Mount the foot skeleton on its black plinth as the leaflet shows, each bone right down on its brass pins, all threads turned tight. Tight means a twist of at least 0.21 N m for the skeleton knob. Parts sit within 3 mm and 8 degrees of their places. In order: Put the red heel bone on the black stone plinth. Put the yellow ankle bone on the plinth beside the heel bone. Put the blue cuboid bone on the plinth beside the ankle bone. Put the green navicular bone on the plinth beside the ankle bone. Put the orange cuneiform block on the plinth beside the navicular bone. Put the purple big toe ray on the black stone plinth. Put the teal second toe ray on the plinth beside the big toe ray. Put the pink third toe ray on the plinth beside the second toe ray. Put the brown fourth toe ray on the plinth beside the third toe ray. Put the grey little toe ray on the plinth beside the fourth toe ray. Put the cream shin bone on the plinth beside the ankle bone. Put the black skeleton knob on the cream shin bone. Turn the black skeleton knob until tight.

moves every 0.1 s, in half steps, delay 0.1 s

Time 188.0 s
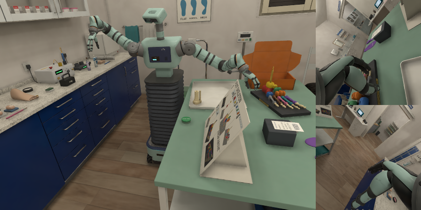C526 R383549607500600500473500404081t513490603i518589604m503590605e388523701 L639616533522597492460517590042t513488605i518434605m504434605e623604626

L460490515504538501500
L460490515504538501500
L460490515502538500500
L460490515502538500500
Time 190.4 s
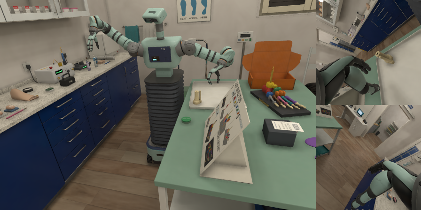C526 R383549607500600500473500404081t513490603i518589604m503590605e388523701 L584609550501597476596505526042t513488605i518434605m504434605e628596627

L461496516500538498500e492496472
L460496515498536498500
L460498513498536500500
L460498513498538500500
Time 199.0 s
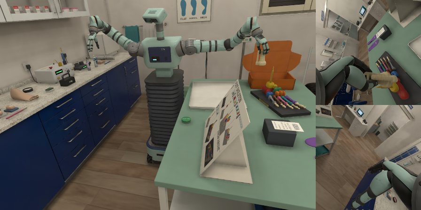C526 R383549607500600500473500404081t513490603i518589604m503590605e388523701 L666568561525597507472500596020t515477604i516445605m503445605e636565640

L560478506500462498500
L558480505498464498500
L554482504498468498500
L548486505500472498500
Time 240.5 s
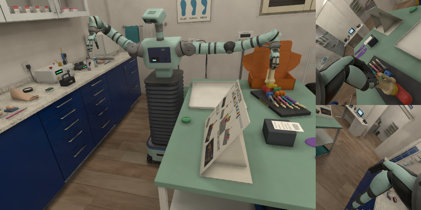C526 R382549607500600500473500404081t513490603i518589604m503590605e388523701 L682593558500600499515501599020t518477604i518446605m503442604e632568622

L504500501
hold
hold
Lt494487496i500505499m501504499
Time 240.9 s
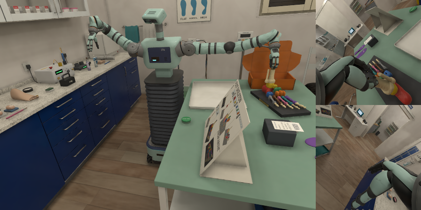C526 R382549607500600500473500404081t513490603i518589604m503590605e388523701 L681593559500600499515501599020t517477604i518446605m503442605e632569622

Lt496494499i500502500m500502500
Lt499500500i499500500m499500500
Lt500501500i500499500m499499500
Lt499501500i500498500m500498500
Lt498501500i500498500m500497500
Lt498502500i500497500m500496500
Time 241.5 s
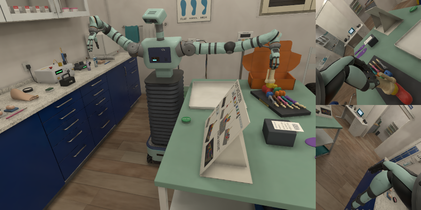C526 R383549607500600500473500404081t513490603i518589604m503590605e388523701 L682593558500600499515501599025t519480605i518444605m503440605e632569622

Lt496507500i500491500m500494500
Lt494508499m500496500
Lt494507499
Lt497502500
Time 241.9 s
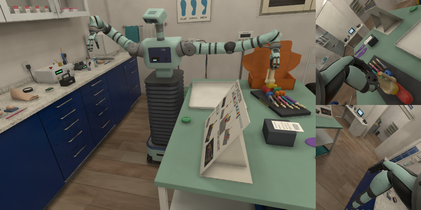C526 R383549607500600500473500404081t513490603i518589604m503590605e388523701 L682593558500600499515501599039t514487604i518436605m503435605e632569622

hold
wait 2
Lt500499500
L497496503
hold
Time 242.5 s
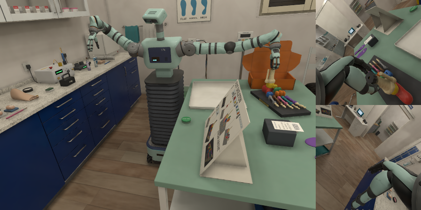C526 R383549607500600500473500404081t513490603i518589604m503590605e388523701 L682593558500600499515501599040t512487604i518435605m503435605e632569622

hold
L499494504
L501492504
L501492504
L502492502
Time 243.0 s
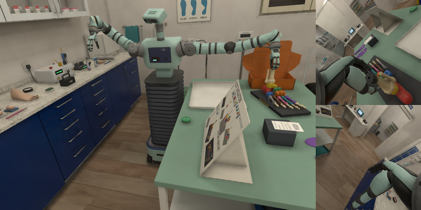C526 R383549607500600500473500404081t513490603i518589604m503590605e388523701 L682593558500600499515501599040t512487604i518435605m503435605e632569622

L502492502500494500500
L500494502500472500500
L499496504500446500500
L499496504500426500500
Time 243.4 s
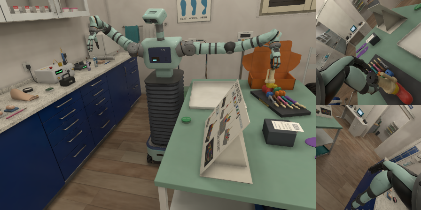C526 R383549607500600500473500404081t513490603i518589604m503590605e388523701 L683592558500600500505500600040t512487604i518434605m503435605e633570625

L497496503500414502500
L498496502498408502500
L498498500498408500500
L498496498498408500500
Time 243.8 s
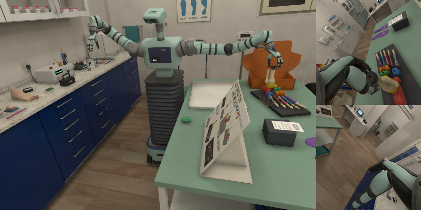C526 R383548607500600500473500404081t513490603i518589604m503590605e388523701 L683592559500600500438500578040t512487604i518434605m503435605e635573637

L500496500498408502500
L502496500498408502500
L500496502500410500500
L500494502500418500500
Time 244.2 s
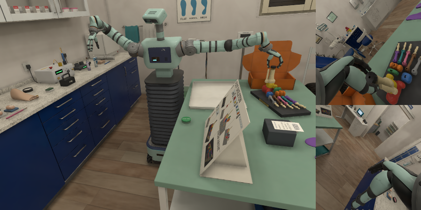C526 R383549607500600500473500404081t513490603i518589604m503590605e388523701 L683593558500600499404500528040t512487604i518434605m503435605e635565633

L500494502498434500500
L501492504498462500500
hold
hold
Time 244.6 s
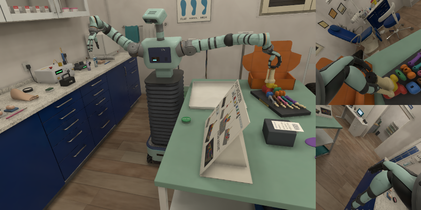C526 R383549607500600500473500404081t513490603i518589604m503590605e388523701 L683592558500600499402500480040t512487604i518434605m503435605e631554623

L499496504500500500500
hold
Lt500497500i500503500m500502500
L498496500t500495500i500505500m500504500
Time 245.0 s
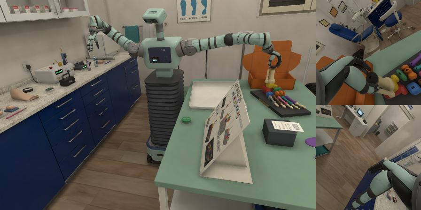C526 R383548607500600500473500404081t513490603i518589604m503590605e388523701 L683592558500600499402500479040t512487604i518434605m503435605e631554623

Lm500504500
L498496502t500496500i500504500m500504500
Lt500496500i500504500m500504500
Lt500496500i500504500m500504500
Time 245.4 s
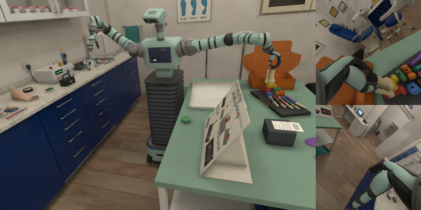C526 R383548607500600500473500404081t513490603i518589604m503590605e388523701 L683592558500600499402500480029t513482604i518440605m503440605e631554623

Lt500496500i500504500m500504500
Lt500498500i500501500m501501500
Lt501489497i499506498m501503499
Lt502481495i499511497m501506498
Lt502479493i499513496m500507497
Li500514496m500509497
hold
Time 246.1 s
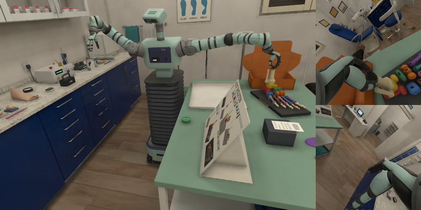C526 R383548607500600500473500404081t513490603i518589604m503590605e388523701 L683592558500600499402500480023t513478604i518443605m503442605e631554623

Lt501480494
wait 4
L499496504500504500500
L498498502500528500500
L498498502500554500500
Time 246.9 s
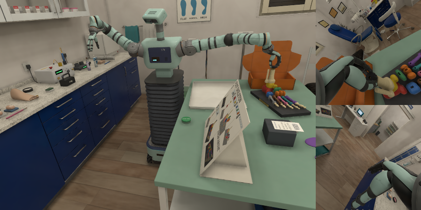C526 R383549607500600500473500404081t513490603i518589604m503590605e388523701 L683592558500600500401500484023t513478604i519443605m503442605e631554623

L497496503500574500500
L497496503500588500500
L497496503500592500500
L499496504498592500500
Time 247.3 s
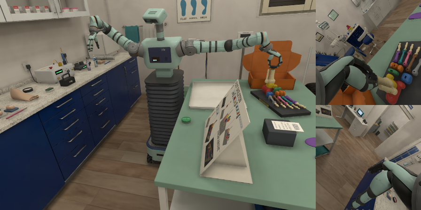C526 R383548607500600500473500404081t513490603i518589604m503590605e388523701 L683592558500600500409500542023t513478604i519444605m503442605e635567633

L499496504498594500500
L499496504500594498500
L499496504500592498500
L499496504500590500500
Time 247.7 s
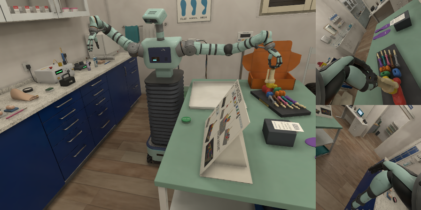C526 R383549607500600500473500404081t513490603i518589604m503590605e388523701 L683592558500600500458500591023t514479605i519444605m503443605e635575635

L500496502500582500500
L500496502500566498500
L500496502500538498500
L500496502500514500500
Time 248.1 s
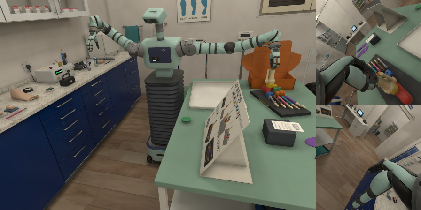C526 R383549607500600500473500404081t513490603i518589604m503590605e388523701 L682592559500600499512501599023t514479605i519444605m503443605e633570624

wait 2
Lt500483495i499509497m500505498
L500498502t500494499i500503500m500502500
Lt500501500i500499500m500499500
L500500500502494500500t500501500i500499500m500499500
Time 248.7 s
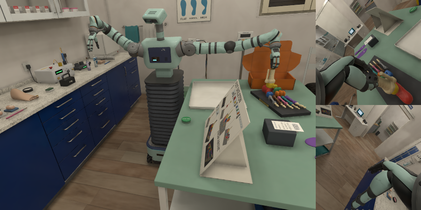C526 R383549607500600500473500404081t513490603i518589604m503590605e388523701 L682592559500600499515501599024t514480605i519443605m503442605e632568622

L500500500502468500500t500501500i500498500m500498500
L500498502500440500500t500501500i500497500m500497500
L499496504498420500500t500504500i500495500m500495500
L500496502498406502500t499504499
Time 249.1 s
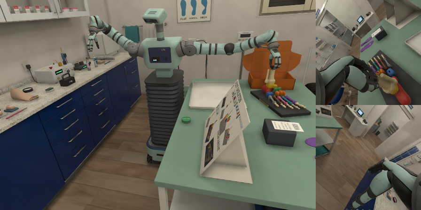C526 R383549607500600500473500404081t513490603i518589604m503590605e388523701 L683593558500600500483500599030t514483605i519441605m503440605e634573629

L498496502498400502500t499503499i499497500
L498496500498400500500t499500500
L498496500500400500500
L498496500500398502500
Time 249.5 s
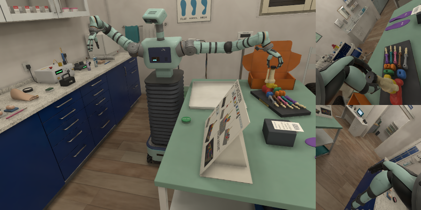C526 R383549607500600500473500404081t513490603i518589604m503590605e388523701 L683593558500600500420500560036t513486604i518437605m503437605e636571638

L500496500498398502500
L500496500498402500500t500496500i500502500m500503500
L500494500500420500500t500494500i500504500m500505500
L499494504502436500500i500504500
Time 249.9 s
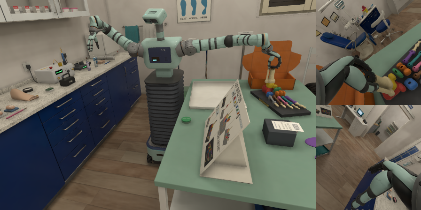C526 R383549607500600500473500404081t513490603i518589604m503590605e388523701 L683594558500600500401500490033t513484605i518438605m503438605e633557627

L501490506500454500500t500495500i500504500m500499500
L503486505497476497500t500495500i500499500
L498490502t500497499i500501500m500501500
Lt500494498i500503499m500504499
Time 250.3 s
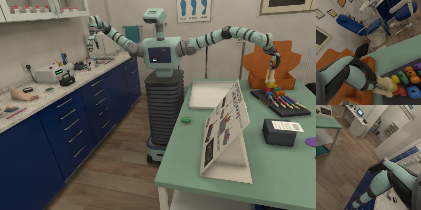C526 R383549607500600500473500404081t513490603i518589604m503590605e388523701 L683593558501600499407501462027t513479605i518440605m503438605e622541614

L503498507502510502500t500494498i500505499e525528526
L499500504502528502500t500493498i500505499
L498500502500540500500t499490498i500505499
L499498504498550498500t500490498i499507499m501504500
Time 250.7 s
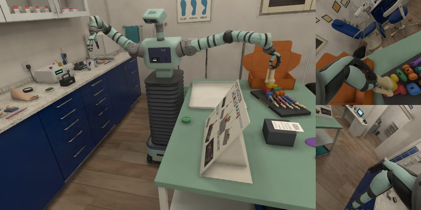C526 R383548607500600500473500404081t513490603i518589604m503590605e388523701 L683593558499600500402499480025t514478604i518441605m503440605e630553622

L497498503498574500500t500488497i499507498m501504499
L497498503498594500500t500487496i499508498m500505499
L499498504498600498500i500509498
L501496504500602498500
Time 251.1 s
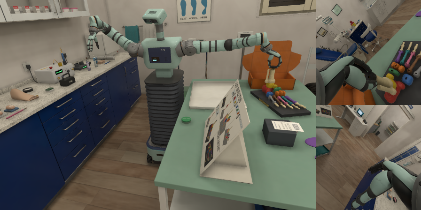C526 R383549607500600500473500404081t513490603i518589604m503590605e388524701 L682593558500600499406500534024t513477604i517442605m503440605e635566632

L501496504500602500500i500508498
L501498504500602500500
L501498504498602500500
L502496502498598500500
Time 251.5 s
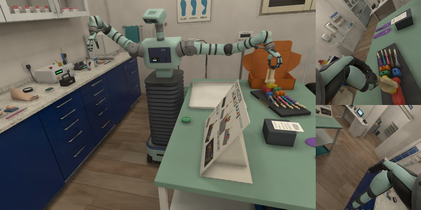C526 R383549607500600500473500404081t513490603i518589604m503590605e388524701 L682593558500600500465500594024t514478604i518442605m503442605e635575634

L502496502498586498500
L500496500498568498500
L500496500500538500500t498486496m501503499
hold
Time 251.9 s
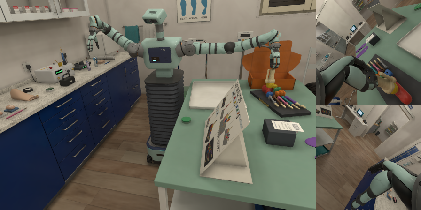C526 R383549607500600500473500404081t513490603i518589604m503590605e388524701 L682593559500600499512501599024t515479604i518443605m503442605e633570624

hold
hold
hold
Lt497486496i500506499
hold
